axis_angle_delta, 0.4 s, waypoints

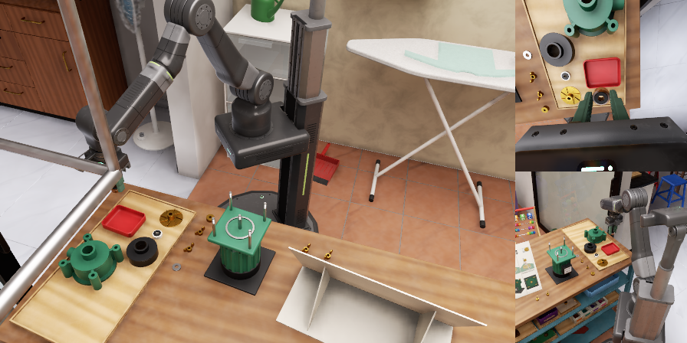R 583 242 177, -1 0 -100, 70 -71 -1, 29. Base. Camera 553 1203 1037, -29 -68 -67, -92 38 2

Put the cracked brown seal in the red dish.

position: 0.2 -0.3 -9.0; rotation: 0.25 -0.94 0.23 0.3; gripper: 0.0
base: 0.1 0.0 0.0
